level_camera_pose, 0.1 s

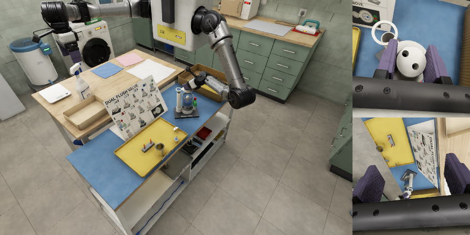R -461 392 800, 0 100 -5, -71 4 70, 94. L 75 757 1111, -61 63 49, 63 0 78, 41. Base. Camera 1012, 0 69 72, 100 0 0
R385598450500600495429504570094 L519689528439563549563500578041 B500500500

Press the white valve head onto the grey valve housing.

L519693528439563549563500578031
